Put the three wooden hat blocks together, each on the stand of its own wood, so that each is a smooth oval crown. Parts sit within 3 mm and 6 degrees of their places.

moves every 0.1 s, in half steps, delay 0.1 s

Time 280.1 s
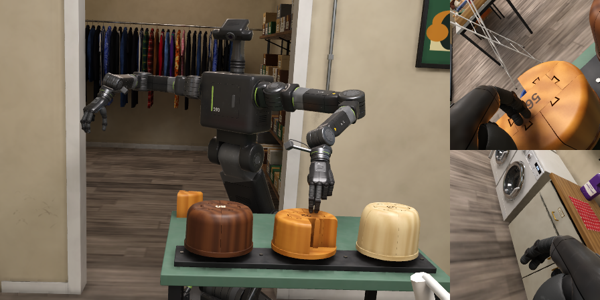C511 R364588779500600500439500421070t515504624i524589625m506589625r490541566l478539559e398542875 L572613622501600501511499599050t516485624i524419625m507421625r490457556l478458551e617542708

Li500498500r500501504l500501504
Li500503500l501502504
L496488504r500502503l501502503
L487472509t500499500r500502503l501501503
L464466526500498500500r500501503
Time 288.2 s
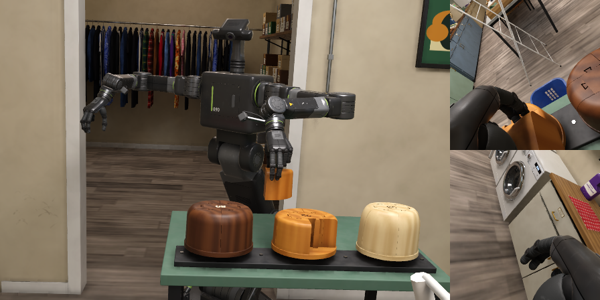C511 R364588779500600500439500421070t515504624i524589625m506589625r490541566l478539559e398542875 L539591628501600495486506599046t515484625i524422625m506424625r490457556l478459551e605542696

Re500500498 L582496418e502494502
L582498420498496498500
L580498419
L573502425498498500500
L558504440498498500500
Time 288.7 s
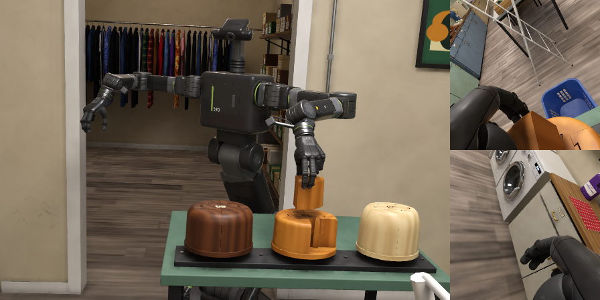C511 R364588779500600500439500421070t515504624i524589625m506589625r490541566l478539559e398542875 L562591606501600494483506598046t515484625i524423625m506424625r490457556l478459551e605541697

L537512462
L513512485
L504508496
hold
hold
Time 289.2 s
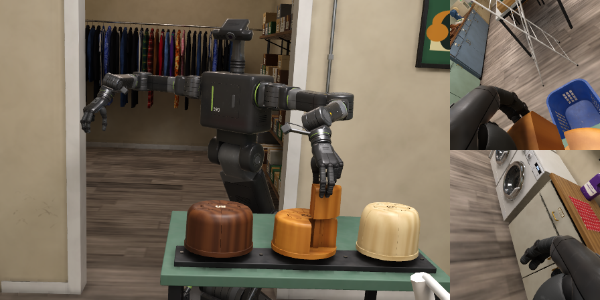C511 R364588779500600500439500421070t515504624i524589625m506589625r490541566l478539559e398542875 L571594597501600494482506598046t515484625i524423625m506424625r490457556l478459551e603542694

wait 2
L498496502
L496496502
hold
L496496502
hold
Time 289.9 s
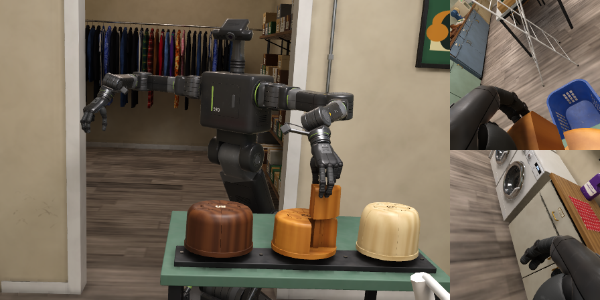C511 R364588779500600500439500421070t515504624i524589625m506589625r490541566l478539559e398542875 L571594597501600493482507598046t515484625i524423625m506424625r490457556l478459551e603542694

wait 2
L500498502
L500504502t503456484
L500508504502500498500
L498510502
L498508502
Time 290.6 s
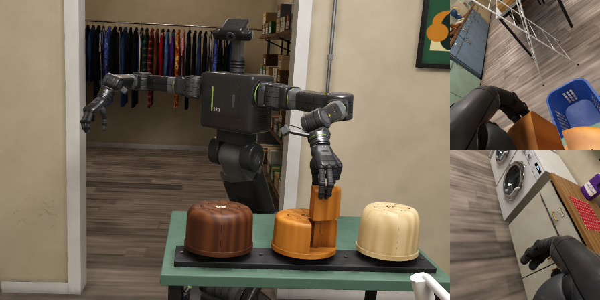C511 R364588779500600500439500421070t515504624i524589625m506589625r490541566l478539559e398542875 L571595597502600494482506598046t514484625i524422625m506424625r490457556l478459551e602542694

L498508502
L500504502
L500504502
L500502502
L498504502
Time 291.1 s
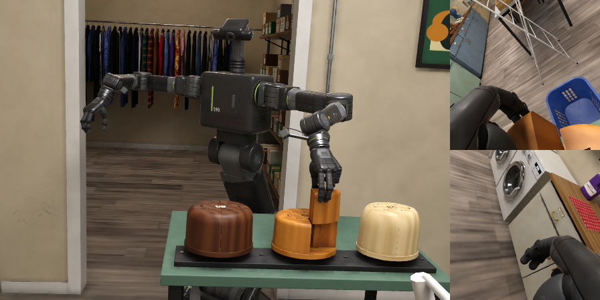C511 R364588779500600500439500421070t515504624i524589625m506589625r490541566l478539559e398542875 L571598597502600494482506598046t514484624i524423625m506424625r490457556l478459551e602543694

L498504500
L500506500
L500506502
L500508502
hold
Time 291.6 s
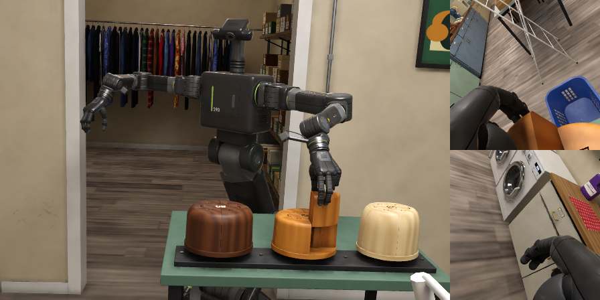C511 R364588779500600500439500421070t515504624i524589625m506589625r490541566l478539559e398542875 L571600597502600495482506598046t514484624i524423625m506424625r490457556l478459551e602543694

L500500502
hold
hold
hold
L498514500502500498500
L498532500504498498500
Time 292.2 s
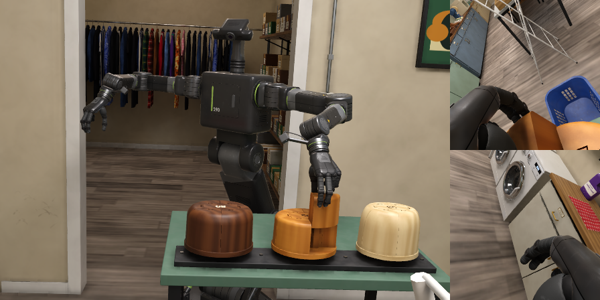C511 R364588779500600500439500421070t515504624i524589625m506589625r490541566l478539559e398542875 L571601597502600494482506598046t514484624i524423625m506424625r490457556l478459551e602543694

L498548500504498498500
L500550500t503466491i498519496m500517495
L498542500t501488499i499506500m500506499e489504491
L498526502t500501500i500499500m500499500
L500508502t500501500i500499500
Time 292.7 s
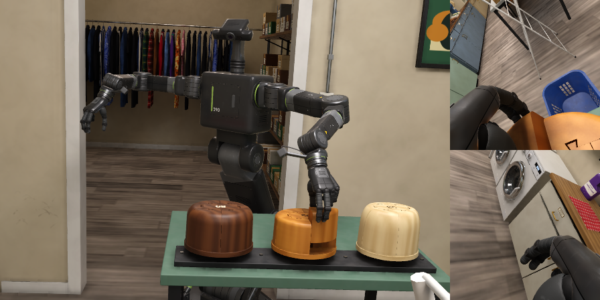C511 R364588779500600500439500421070t515504624i524589625m506589625r490541566l478539559e398542875 L571613597503600497481504598048t514486625i524422626m506423626r490457556l478459551e599545692

L500500502t500501500i500498500m500498500
Lt500501500i500498500m500498500
Lt500506499i500495500m500495500r500501502l500501501
Lt501509500i500490500m500490500r500503503l501503503
Lr500502506l500502505
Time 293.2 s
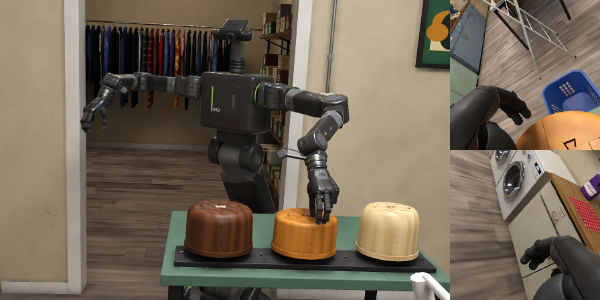C511 R364588779500600500439500421070t515504624i524589625m506589625r490541566l478539559e398542875 L571613597503600497481504598057t514490624i524417626m506419626r490458557l478459551e598545691

Lt501504500i500496500m500495500r500501504
Lt501500500i500501500r500500503l500500502
L504488504t500499500r500500502l500499503
L509470509i500501500r500500502
L525448522r500500502
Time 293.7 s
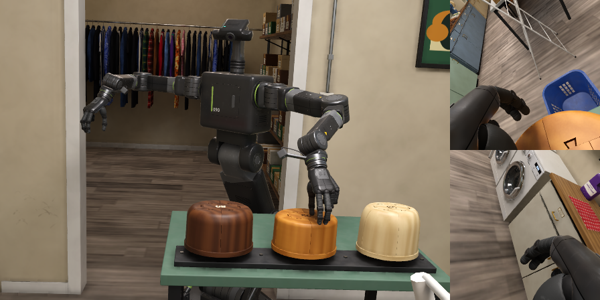C511 R364588779500600500439500421070t515504624i524589625m506589625r490541566l478539559e398542875 L571613597503600497482504598068t515495625i524412626m506412626r490460562l478461556e599545692

L545434539r500500502l501500501
L564428553r500500502
L572428557r500500502
L576434560l500501501
L578440562
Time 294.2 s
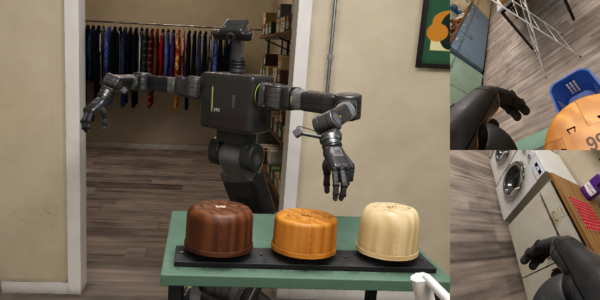C511 R364588779500600500439500421070t515504624i524589625m506589625r490541566l478539559e398542875 L584596608503600496481504598067t515494625i524412626m506412626r490460565l479460559e612543703

L578454564
L574470561
L563486551
L546494535
L525498520e510508525
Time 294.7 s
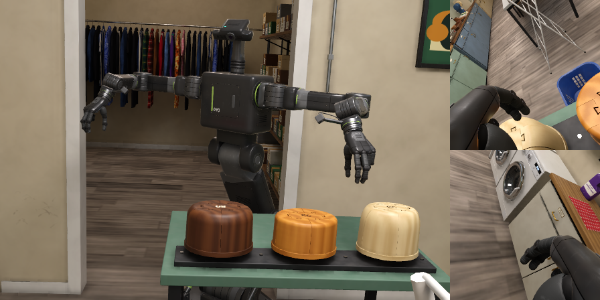C511 R364588779500600500439500421070t515504624i524589625m506589625r490541566l478539559e398542875 L603588623503600496481504598067t515494625i524412626m506412626r490460566l478461559e625543720

hold
hold
hold
hold
hold
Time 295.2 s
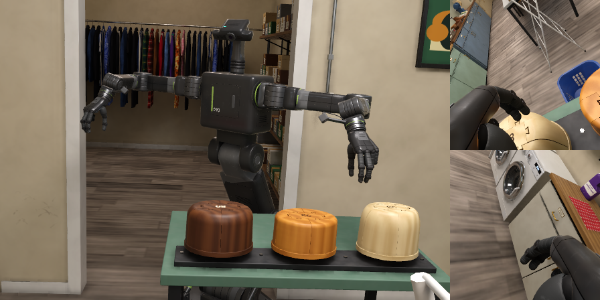C511 R364588779500600500439500421070t515504624i524589625m506589625r490541566l478539559e398542875 L605588624503600497482504598067t515494625i524412626m506412626r490460566l478461559e627544724

hold
hold
hold
hold
hold
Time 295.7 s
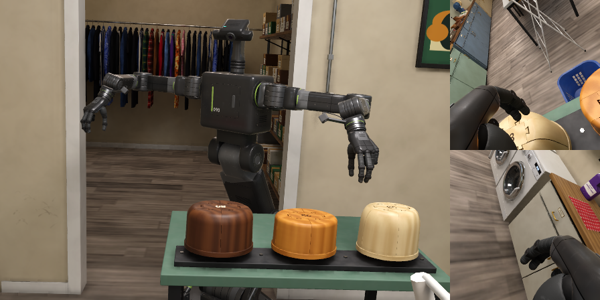C511 R364588779500600500439500421070t515504624i524589625m506589625r490541566l478539559e398542875 L605588624503600497481504598067t515494625i524412626m506412626r490460566l478461559e627544723

hold
hold
hold
hold
hold
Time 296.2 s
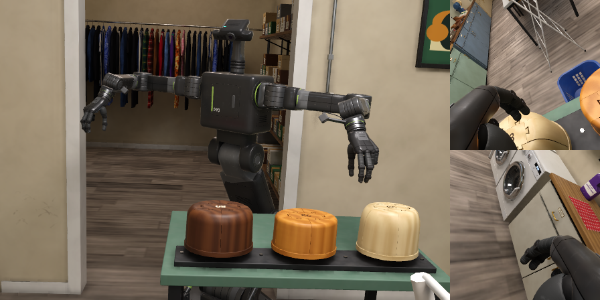C511 R364588779500600500439500421070t515504624i524589625m506589625r490541566l478539559e398542875 L605588624503600497481504598067t515494625i524412626m506412626r490460566l478461559e627544723

done
